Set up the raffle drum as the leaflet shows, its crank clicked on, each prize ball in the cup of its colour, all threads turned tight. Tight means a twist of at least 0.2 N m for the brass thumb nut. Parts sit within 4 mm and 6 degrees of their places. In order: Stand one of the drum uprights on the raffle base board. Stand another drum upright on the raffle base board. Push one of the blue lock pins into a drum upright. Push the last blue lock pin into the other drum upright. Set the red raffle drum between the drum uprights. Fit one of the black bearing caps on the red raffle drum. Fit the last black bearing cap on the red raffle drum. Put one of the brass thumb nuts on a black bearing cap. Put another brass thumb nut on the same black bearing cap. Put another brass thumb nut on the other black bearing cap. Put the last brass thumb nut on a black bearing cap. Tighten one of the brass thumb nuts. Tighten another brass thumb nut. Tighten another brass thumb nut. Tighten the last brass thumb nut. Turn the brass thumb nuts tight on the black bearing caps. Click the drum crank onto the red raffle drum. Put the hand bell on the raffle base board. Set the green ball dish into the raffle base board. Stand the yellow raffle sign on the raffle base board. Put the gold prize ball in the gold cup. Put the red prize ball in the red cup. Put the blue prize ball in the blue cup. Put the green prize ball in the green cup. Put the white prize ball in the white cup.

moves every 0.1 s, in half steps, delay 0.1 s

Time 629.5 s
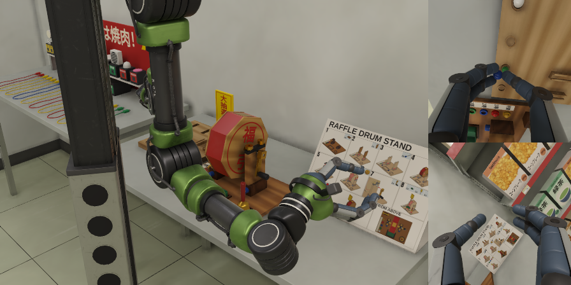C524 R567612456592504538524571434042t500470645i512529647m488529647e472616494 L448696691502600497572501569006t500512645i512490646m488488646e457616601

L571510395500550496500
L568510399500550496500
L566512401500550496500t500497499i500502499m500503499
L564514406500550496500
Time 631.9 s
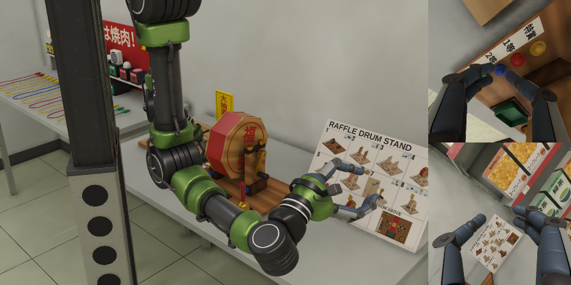C524 R568613456592504538524571434042t500470645i512529647m488529647e472616494 L473700658504600493600496507018t500518645i512483646m488482646e459613579

L441486612502502506500t500501500
L439488612504502506500
L441492604506502504500
L444494596508502503500
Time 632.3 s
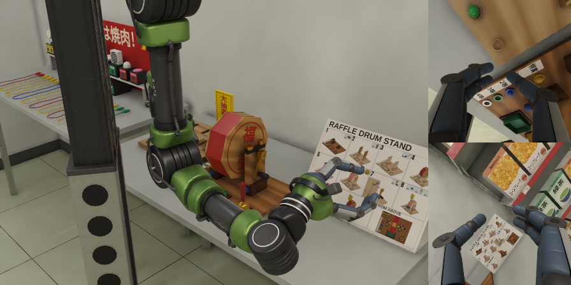C524 R568612457592504538524571434042t500470645i512529647m488529647e472616494 L463698676501600494600499506020t500519645i512482646m488482646e458616595

L451498581508500501500
L458502569
L467504554506500500500
L475504540
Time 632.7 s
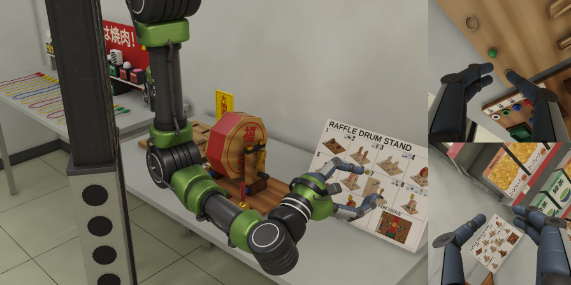C524 R567612456592504538524571434042t500470645i512529647m488529647e472616494 L455698689500600498600500506020t500519645i512482646m488482646e456616608

L483504523
hold
hold
hold
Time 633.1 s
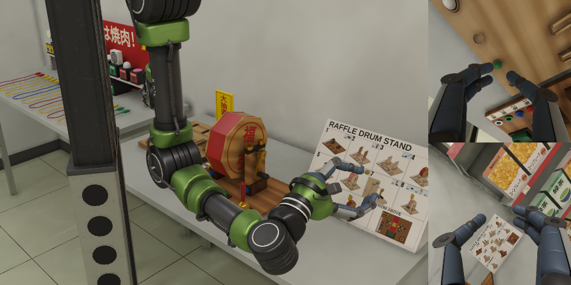C524 R567612456592504538524571434042t500470645i512529647m488529647e472616494 L452698693500600500600500506020t500519645i512482646m488482646e454616613

hold
L498514500500498502500
L498528500
L498540500
L498542500
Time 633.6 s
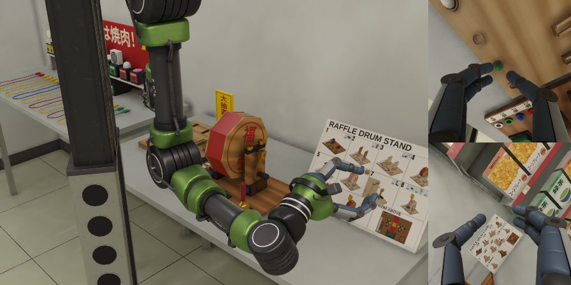C524 R567612456592504538524571434042t500470645i512529647m488529647e472616494 L452701694500600500600500506020t500519645i512482646m488482646e454616614

L498538498
L498530498
hold
L500508500
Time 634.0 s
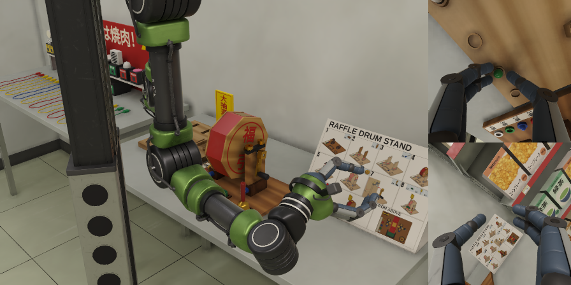C524 R567612457592504538524571434042t500470645i512529647m488529647e472616494 L452707693500600499600500506020t500519645i512482646m488482646e454615616

hold
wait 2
Lt500496500i500504500m500504500
hold
Lm500504500
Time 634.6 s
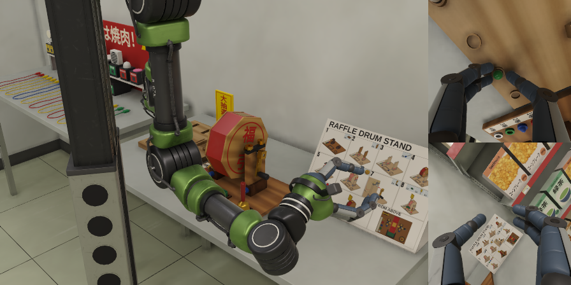C524 R567613456592504538524571434042t500470645i512529647m488529647e472616494 L452708694500600500600500506019t500519645i512483646m488483646e454615617

Lt500496500i500504500m500505500
Lt500496500i500504500m500499500
Lt500496500i500504500m500499500
Lt500501500i500504500
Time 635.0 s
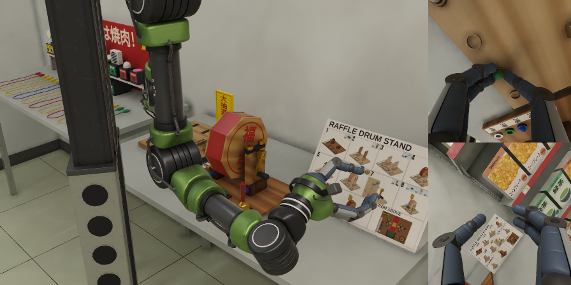C524 R567613456592504538524571434042t500470645i512529647m488529647e472616494 L452708694500600500600500506010t500514645i512487646m488486647e454615617

Li500505500
hold
Li500505500
L500502498t500498499i500502499m500502499
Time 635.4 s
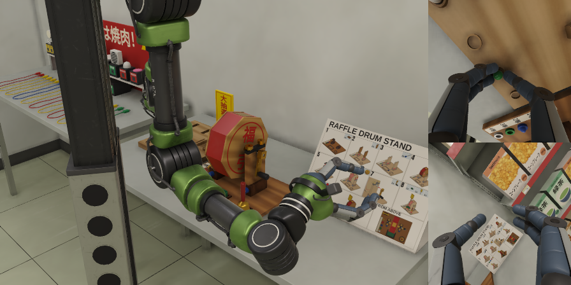C524 R567612456592504538524571434042t500470645i512529647m488529647e472616494 L452707694499600500600501506010t500515645i512490647m488485647e454615617

Lt500494498i500504498m500505498
Lt500494498
Li500505498
Lm500504499
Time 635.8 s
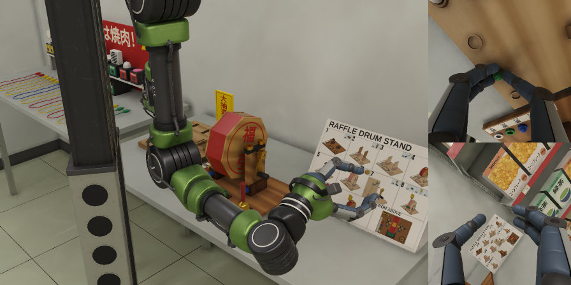C524 R567612456592504538524571434042t500470645i512529647m488529647e472616494 L452708694499600500600501506007t500512644i512491646m488486646e454615617

hold
hold
hold
L500500496
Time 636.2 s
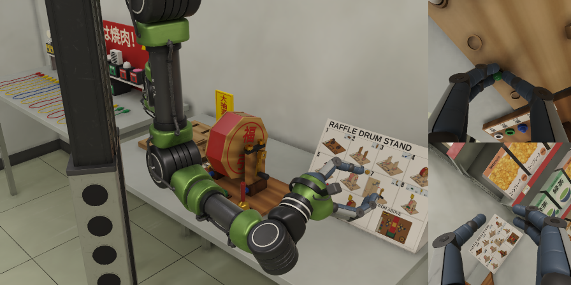C524 R567612456592504538524571434042t500470645i512529647m488529647e472616494 L452708694499600500600501506006t500512644i512491646m488486646e454615617

L500498496
L500496496
L500494498
L500488498
L500480498m500506498
L501472490500502498500t500499500i500501500m500504499
